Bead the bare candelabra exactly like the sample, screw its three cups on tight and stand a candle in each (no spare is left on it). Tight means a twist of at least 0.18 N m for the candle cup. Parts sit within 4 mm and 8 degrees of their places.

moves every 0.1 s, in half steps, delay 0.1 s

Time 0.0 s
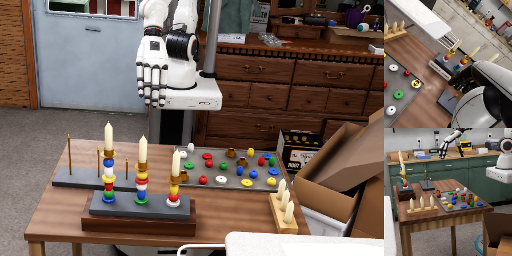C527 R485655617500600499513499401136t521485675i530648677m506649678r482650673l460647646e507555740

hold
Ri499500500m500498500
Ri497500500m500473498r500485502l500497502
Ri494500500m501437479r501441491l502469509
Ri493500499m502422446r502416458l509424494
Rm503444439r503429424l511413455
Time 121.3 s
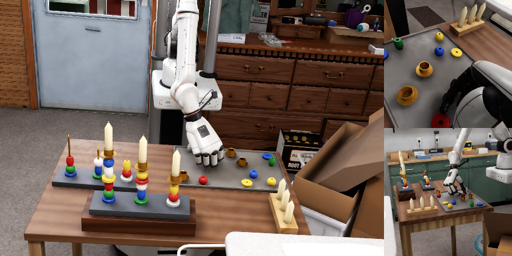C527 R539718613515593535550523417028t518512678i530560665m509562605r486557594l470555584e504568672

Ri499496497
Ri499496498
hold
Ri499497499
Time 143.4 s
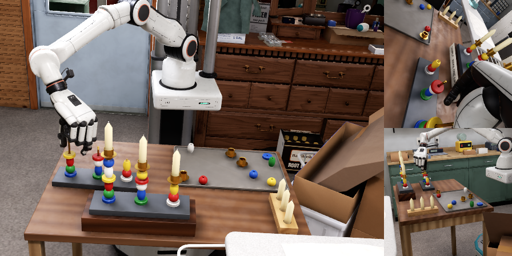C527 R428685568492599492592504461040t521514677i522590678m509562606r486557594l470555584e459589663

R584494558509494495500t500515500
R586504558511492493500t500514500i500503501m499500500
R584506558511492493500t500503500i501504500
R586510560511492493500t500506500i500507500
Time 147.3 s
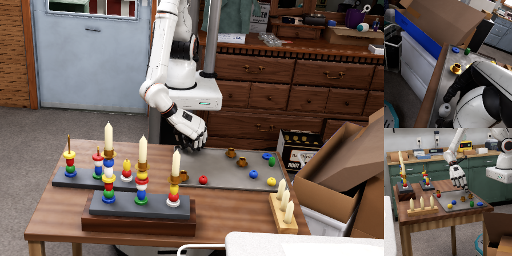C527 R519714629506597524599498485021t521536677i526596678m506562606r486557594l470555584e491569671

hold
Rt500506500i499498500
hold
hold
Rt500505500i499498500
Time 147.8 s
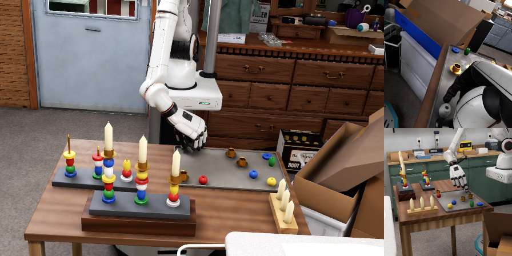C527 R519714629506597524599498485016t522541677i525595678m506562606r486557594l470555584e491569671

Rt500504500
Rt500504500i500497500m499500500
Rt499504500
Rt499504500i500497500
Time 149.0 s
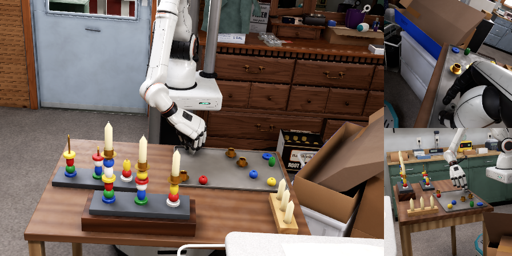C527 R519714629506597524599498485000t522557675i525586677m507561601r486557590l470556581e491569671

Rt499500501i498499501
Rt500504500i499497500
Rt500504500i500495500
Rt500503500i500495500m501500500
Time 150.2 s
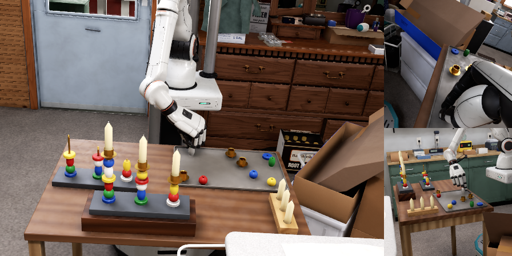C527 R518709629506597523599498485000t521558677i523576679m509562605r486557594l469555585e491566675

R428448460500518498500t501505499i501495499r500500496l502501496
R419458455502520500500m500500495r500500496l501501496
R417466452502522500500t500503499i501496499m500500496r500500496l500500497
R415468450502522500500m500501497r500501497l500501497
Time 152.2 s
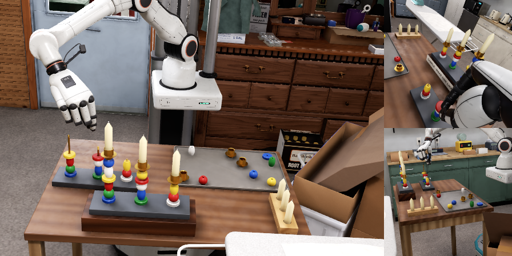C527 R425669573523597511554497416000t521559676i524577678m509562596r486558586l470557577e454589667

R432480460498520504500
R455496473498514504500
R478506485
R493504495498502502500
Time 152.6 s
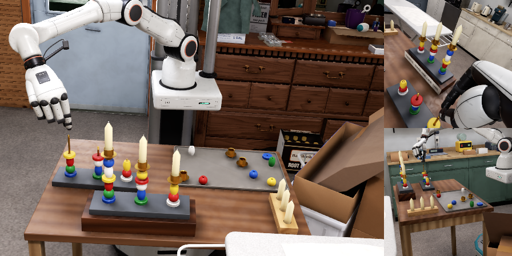C527 R414667566523597509545498411000t521559676i523577678m509562596r486558586l470557577e449598664

R500500500
hold
hold
hold
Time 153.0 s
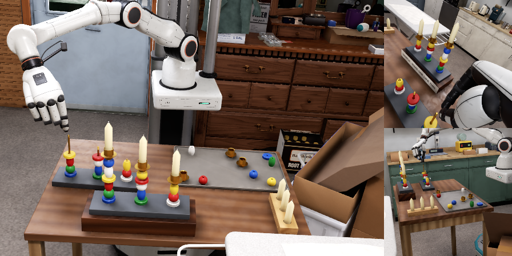C527 R414667566523597508545497411000t521559676i523577678m509562596r486558586l470557577e449598664

hold
R504496502
hold
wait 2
R524506515500498498500t500500499i501500500m500500501l501500501
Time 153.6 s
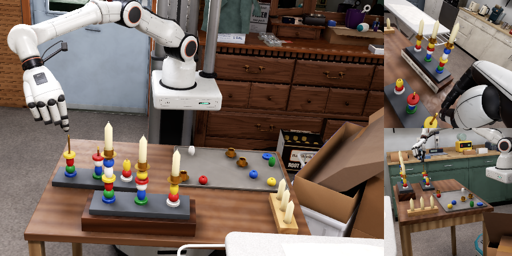C527 R414667566523597508545497411000t521559676i523577678m509562596r486558586l470557577e449598664

R549514528500494498500t500490501i499509501m500500503r500500503l500499502
R572522540502492498500t500479501i498519501r500501505l500500504
R585526550502490496500t500478501i497520501m500500503l500500504
R593528553503488494500i498513500m500500503r500500503l500500502
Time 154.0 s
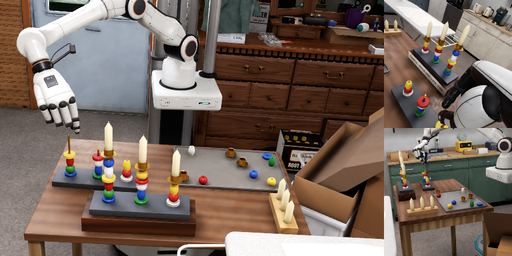C527 R429672574524596510550497413015t521541677i522593679m509562600r486559590l469557581e456585669

R593528553505488494500m500500503r500499502l500499502
R595530553505488494500t500499500m500500503
R593530553505488494500m500500503r500499502
R592530555505488494500l501499501
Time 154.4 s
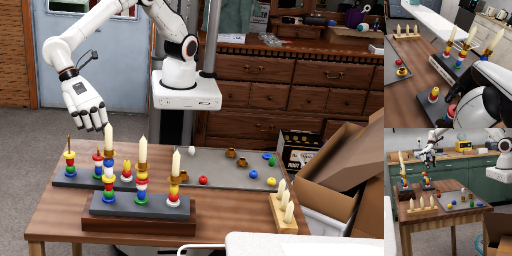C527 R447679584526595514556497417023t521535677i521598679m509562603r486558592l469556583e465576674

R591530553505488494500m500500502l501499501
R593530553505488494500
R591530551505488494500t500501500l500500501
R591530551505488494500
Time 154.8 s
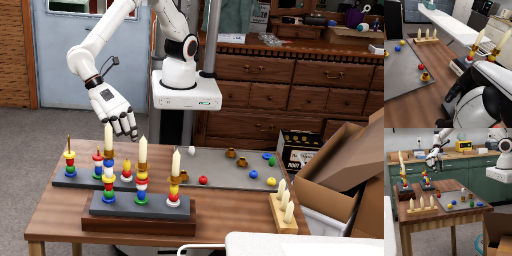C527 R467686596527594519563498422023t521536677i521598679m509562605r486557594l470555584e472570677

R593530553505488493500
R593530553505488494500
R591530551505488494500
R593530551505488494500
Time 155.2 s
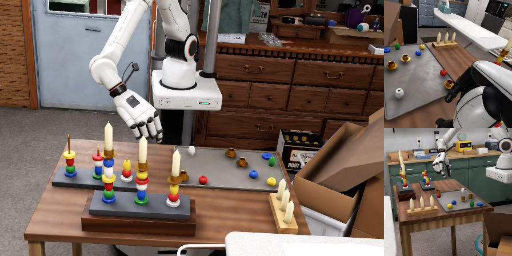C527 R487693607528593525570498428022t521536677i521598679m509562605r486557594l469555585e478567678

R591532553505490494500
R591530553503490494500
R587530548503490494500
R570524540502492496500
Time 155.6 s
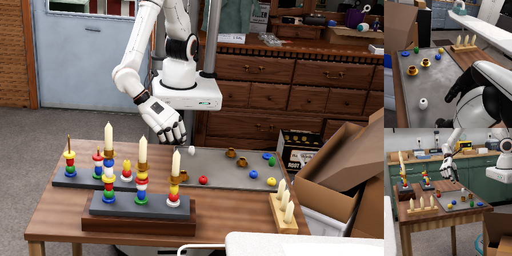C527 R508700618529591530575498434022t521536677i521598679m509562605r486557594l469555585e485566677

R551516530502494498500
R524506515
R507502505500500498500
hold
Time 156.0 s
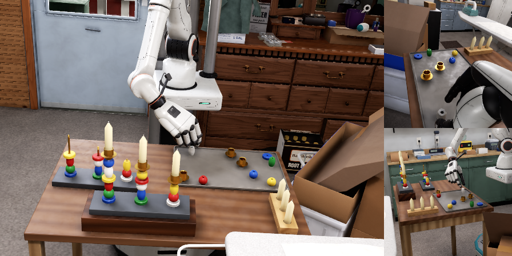C527 R517704624529590533578498437022t521536677i521598679m509562605r486557594l469555585e487566677

R498498500
hold
hold
R498500502
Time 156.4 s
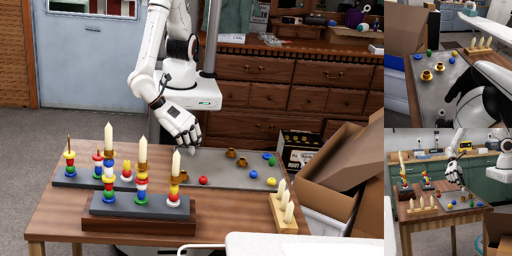C527 R517704624529590533578498437022t521536677i521598679m509562605r486557594l469555585e487566677

R498500500
hold
hold
hold
R507520505
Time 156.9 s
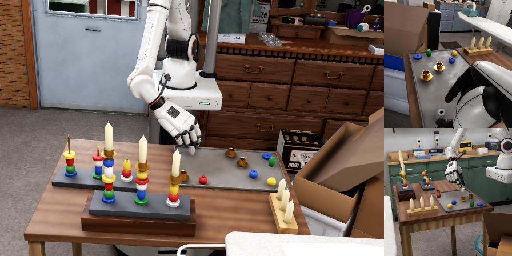C527 R517704623529590533578498437022t521536677i521598679m509562605r486557594l469555585e487566676

R513540508500498500500
R511544505
R506536503
R502522502
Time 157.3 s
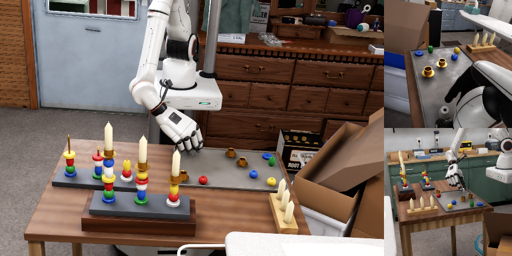C527 R519713624529590534578498438022t521536677i521598679m509562605r486557594l469555585e486571670

hold
hold
hold
Rt500503500i500495499
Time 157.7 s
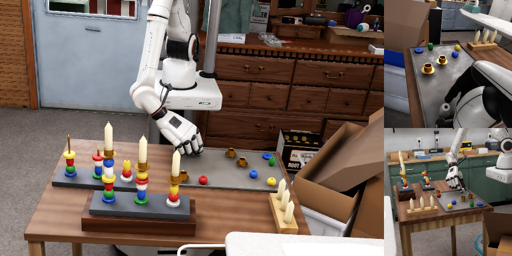C527 R519714624529590533578498438022t521536677i521598679m509562605r486557594l469555585e486571670

Rt500505500i500493500
Ri500494500
Rt500505500i500495500
Rt500504500i501493500
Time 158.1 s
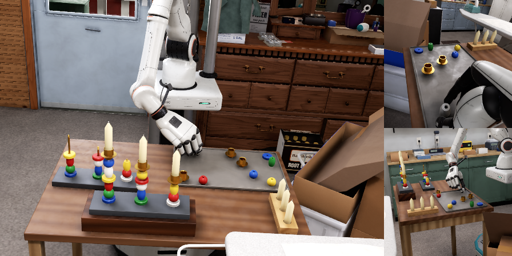C527 R519714624529590533578498438014t521542677i521592679m509562605r486557594l469555585e486571670

Rt500504500
Rt500504500i501494500
Rt500501500i500497499
Rt500505499i500493498m500500499r500500499l501500499
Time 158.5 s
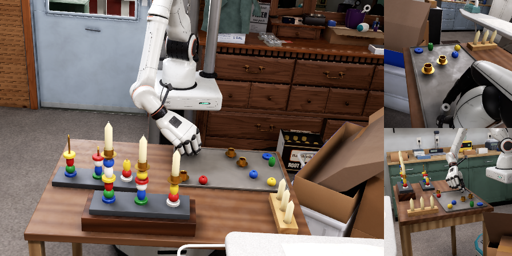C527 R519714624529590533578498438009t521544677i522586679m509562605r486557594l469555585e486571670

Rt500509497i501490496m500499495r500500496l501501496
R498496502t501512496i502488496
R492478497500502500500m500500495r500500496l501501496
R481458492500504500500t501512497i502488497m500500495r500500496l501501496
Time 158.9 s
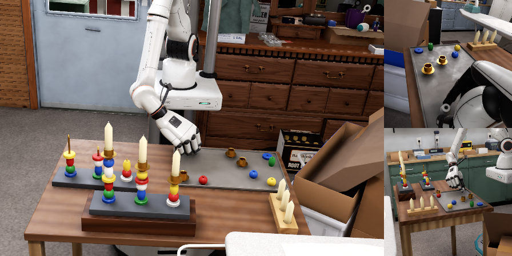C527 R518712624529590533578498437007t522545676i522584678m509562600r486557590l470556581e486570671

R454452479498508500500r500500496
R429456466500510500500m500500496r500501496l500501497
R416460458502512498500m500500496r499501496l500501497
R412464458502514500500
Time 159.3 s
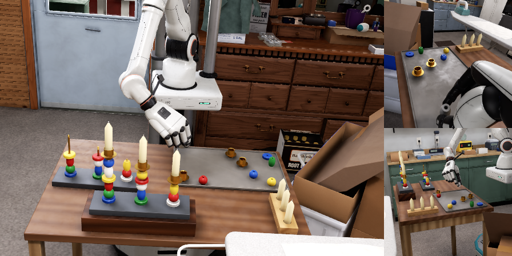C527 R505702617532590530573497432007t522545676i522584678m509562595r486558585l470558576e481568676

R412466458500514500500m500500496r499501496l500501497
R412466458500512500500m500500496l500501497
R412466456502512500500
R414466456502514500500m500501497r500502498
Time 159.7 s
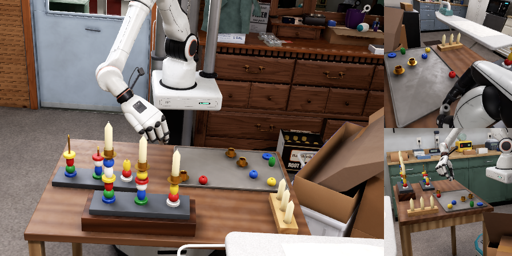C527 R485694607535590527565497424007t522545676i522584678m510562591r486559581l469559573e474570676

R414466458500514502500
R414466458500514502500
R414468458500514502500
R414466458500514502500
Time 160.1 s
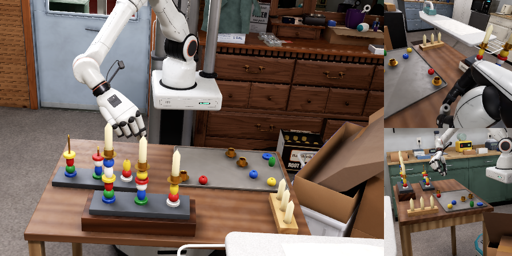C527 R466687597538590523557497418008t522545676i522584678m510563589r486560580l469559572e467574675

R416466458500514500500
R414466458500514500500
R414466458500514502500
R416466458498514502500
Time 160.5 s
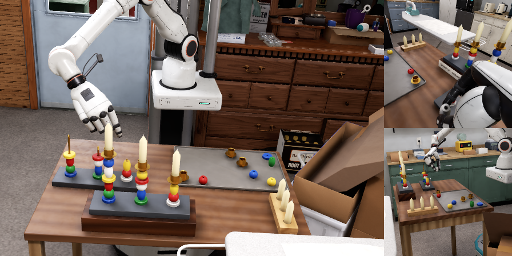C527 R447679587540589519548498412008t522545676i522584678m510563589r486560580l469559572e460580673

R416466458498514502500
R414466458500514502500
R416466458498514502500
R416466458498514502500
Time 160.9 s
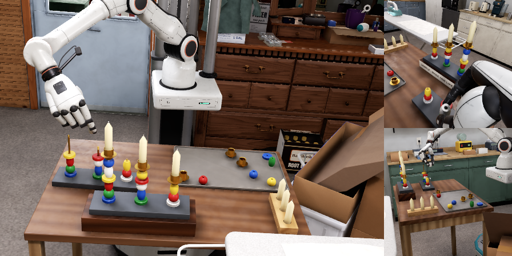C527 R428672577542590515538497408008t522545676i522584678m510563589r486560580l469559572e451590669

R424470461498514502500
R432474464498514502500
R445484472498510502500
R460498479498508500500
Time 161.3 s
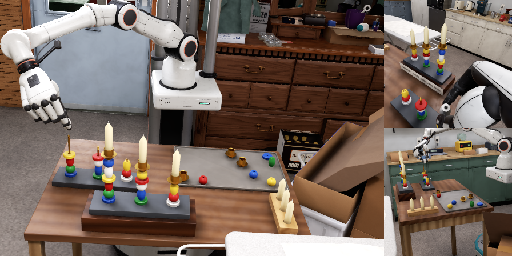C527 R412666569543590511530497405008t522545676i522584678m510563589r486560580l469559572e443605665

R477506487
hold
R502500500
hold
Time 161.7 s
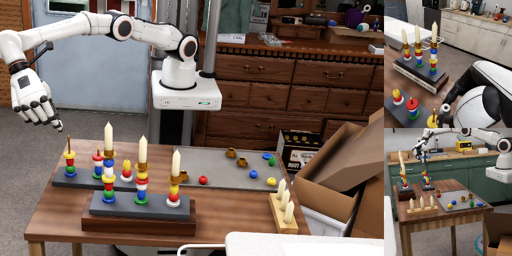C527 R409667567543590510528497404008t522545676i522584678m510563589r486560580l469559572e441610664

hold
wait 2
R504496502
hold
hold
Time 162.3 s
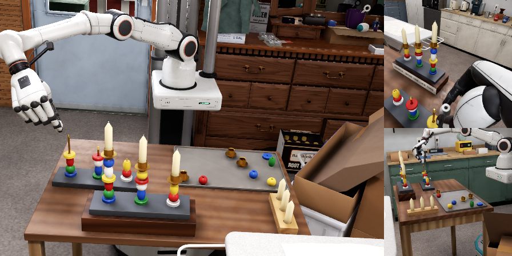C527 R409667567543590509528497404008t522545676i522584678m510563589r486560580l469559572e441610664

hold
R516498504502500502500
R532500504504500502500
R538500500504500502500
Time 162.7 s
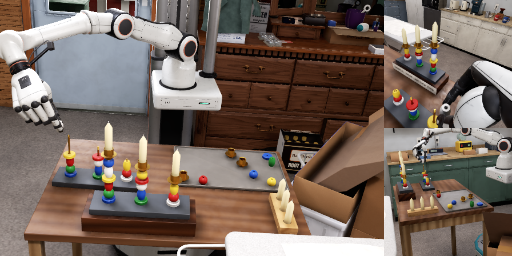C527 R411667568543590510528498404008t522545676i522584678m510563589r486560580l469559572e443605664

R532502500504500502500
R518504502
R506506503
R502508502
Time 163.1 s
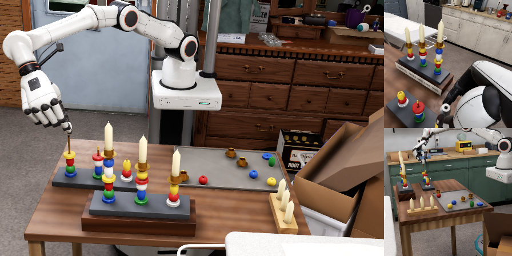C527 R416669567542590512528500404008t522545676i522584678m510563589r486560580l469559572e446602664

R502508502
R504508502
R502508502
hold
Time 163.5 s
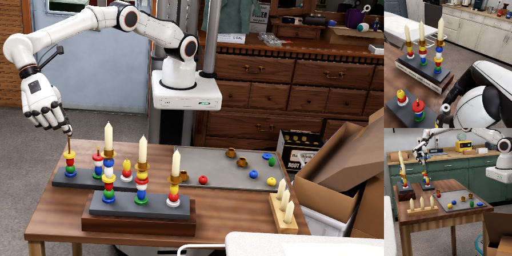C527 R416671567542590512528500404008t522545676i522584678m510563589r486560580l469559572e446602664

hold
hold
hold
R502516502
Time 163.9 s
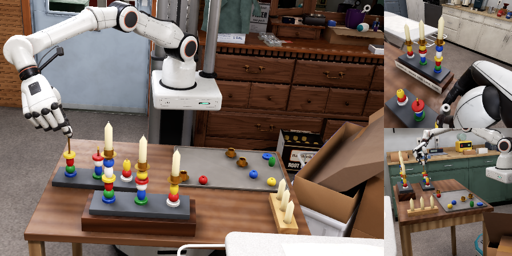C527 R416672567542590512528500404008t522545676i522584678m510563589r486560580l469559572e446602664

R502536504
R504554504
R502556504
R502548504
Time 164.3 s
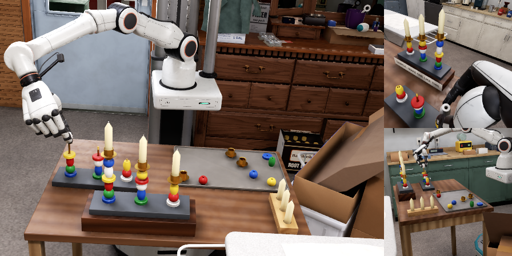C527 R416681567542590512528500404008t522545676i522584679m510563589r486560580l469559572e445605663

R502534504
R502518502
hold
hold
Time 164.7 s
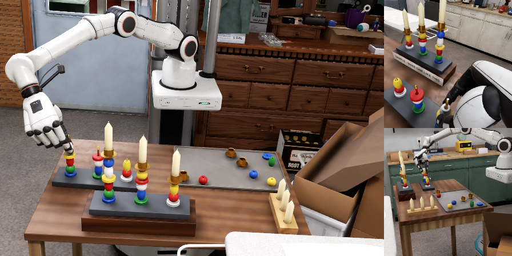C527 R416687567542590512528500404007t522545676i522584679m510563589r486560580l469559572e444607662

hold
Rt501506498i501494498
R502496504t501500500i500499500
R502494504t500499500i500501500
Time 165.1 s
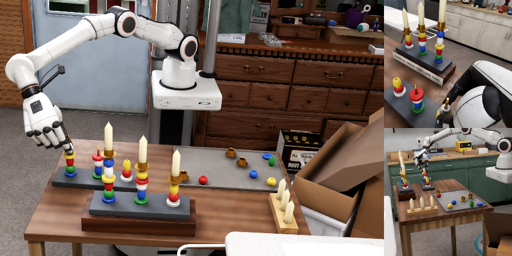C527 R416687567542590512528500404008t522545676i522585679m510563589r486560580l469559572e444607663

R502490502t500498500i500501500
R506472503t500498500i500501500
R518454502500498502500t500497500i500502500
R554460506500494502500t500492500i499510499m500499506r500500504l501498503
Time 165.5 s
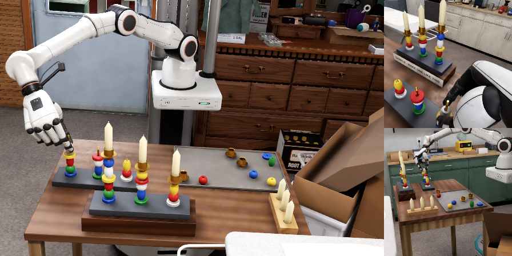C527 R419681568541590512529500404013t522541676i522588679m510563589r486560580l469559572e446603664

R592480508500490502500i499510499r500498505l501496505
R608498510500488504500t500496500m499499511r500496506l500499506
R610508510500488504500t500499500m499500506r500498508l500499504
R610514510498490502500r500500506
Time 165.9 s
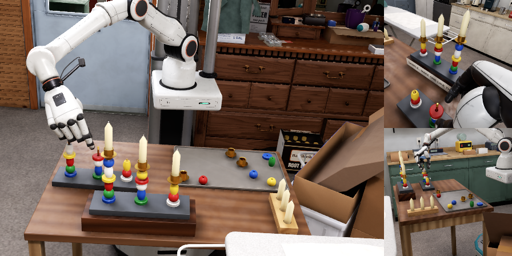C527 R442682569538591515537500407023t521536676i522598678m509562599r486557589l469556579e457589665

R612514511498490502500m500500503r500500506l501500502
R612514511498488504500m500500503r500500503l501500502
R610514510498488504500m500500503r500500503l501500502
R610514510498488502500m500500503l500500502
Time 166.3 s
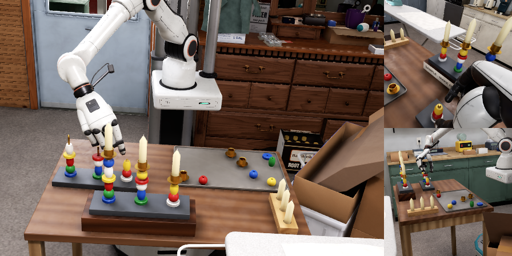C527 R463685571534593516543500410023t521536676i522598678m509561602r486557593l470556581e468580667

R611514513498488502500m500500503r500500501l500500503
R612516511498490502500m500501503
R608514510498490502500m500501502
R608514510498488502500l501499501
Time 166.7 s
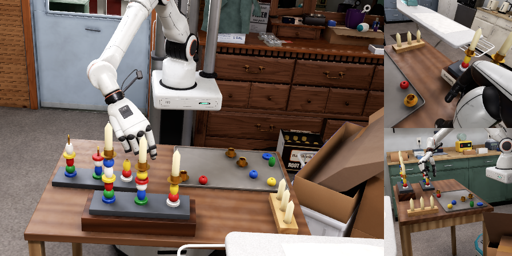C527 R487689573531593518551500414023t521536676i522598678m509562605r486557594l469556584e479575667

R610514510496488502500
R611516513496490502500
R609516512498490502500
R610516510498490502500
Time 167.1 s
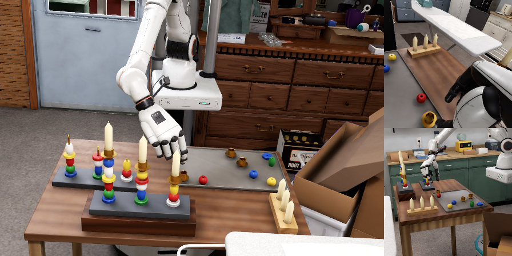C527 R514694575526594519559500419023t521536676i522598678m509562605r486557594l470555584e488573667

R608516510496490502500
R608514510496488502500
R609514512496488502500
R610514510496490502500
